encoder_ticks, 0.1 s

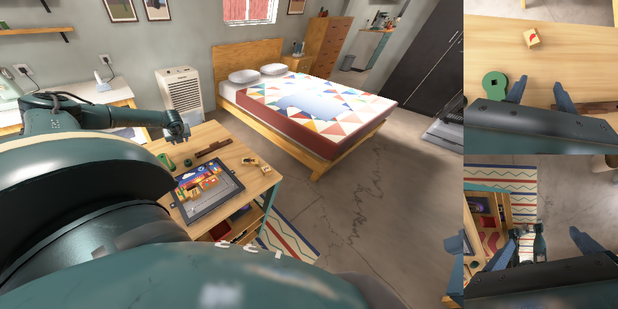R joints 113 58 -94 123 -71 97 -114, 356 -216 319, 0 0 -100, 0 -100 0, 110. L joints 51 88 -78 90 -125 54 83, 396 640 82, 24 44 -86, 89 -46 1, 54. Torso joints 419. Base. Head 39 44. Camera 93 52 571, 56 46 -69, 64 -77 0
3337,2704,984,3447,1243,3148,752,110,2632,3046,1157,3069,621,2659,2996,54,419,0,0,2048,2497,2548

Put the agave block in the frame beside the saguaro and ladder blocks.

3337,2704,984,3447,1244,3148,752,110,2610,3052,1157,2936,699,2546,2843,54,419,0,0,2048,2497,2548
